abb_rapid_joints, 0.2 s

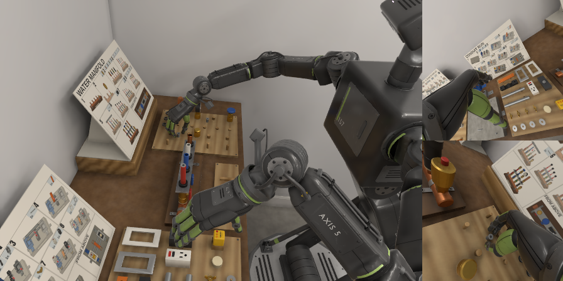R joints 54 55 -68 71 84 -40 -17, 575 -369 826, 1 -1 -100, 91 41 0, 24, tips 15 27 125, 23 66 126, 6 66 125, -9 40 66, -22 39 59. L joints 74 59 -50 107 64 -90 39, 519 298 1113, 0 0 -100, -100 0 0, 96, tips 15 12 123, 21 -106 124, 4 -106 125, -13 -107 122, -28 -104 102. Torso joints 449. Base. Camera 584 650 1635, -11 -76 -64, -99 8 8
T_ROB_R: MoveAbsJ [54.0,55.4,-67.6,70.5,84.0,-39.5,-17.0], vmax, fine, tool0;
T_ROB_R: g_MoveTo 23.8;
T_ROB_R: Set_thumb [14.8,27.5,124.7];
T_ROB_R: Set_index [23.3,66.4,125.8];
T_ROB_R: Set_middle [6.4,66.1,125.4];
T_ROB_R: Set_ring [-9.5,40.2,66.0];
T_ROB_R: Set_little [-21.7,38.8,59.2];
T_ROB_L: MoveAbsJ [74.4,58.6,-49.6,106.7,64.4,-90.1,38.6], vmax, fine, tool0;
T_ROB_L: g_MoveTo 96.0;
T_ROB_L: Set_thumb [15.0,12.0,123.1];
T_ROB_L: Set_index [21.1,-105.6,124.2];
T_ROB_L: Set_middle [4.0,-106.2,125.3];
T_ROB_L: Set_ring [-12.6,-106.9,121.5];
T_ROB_L: Set_little [-28.1,-104.4,102.2];
Set_torso [448.8];
Set_base [0.0,0.0,0.0];

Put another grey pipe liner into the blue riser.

T_ROB_R: MoveAbsJ [54.2,55.4,-68.6,70.6,84.1,-38.7,-16.7], vmax, fine, tool0;
T_ROB_R: g_MoveTo 23.6;
T_ROB_R: Set_thumb [14.9,27.4,124.7];
T_ROB_R: Set_ring [-9.5,40.3,65.4];
T_ROB_R: Set_little [-21.4,38.7,58.6];
T_ROB_L: MoveAbsJ [74.4,58.6,-49.6,106.7,64.4,-90.0,38.7], vmax, fine, tool0;
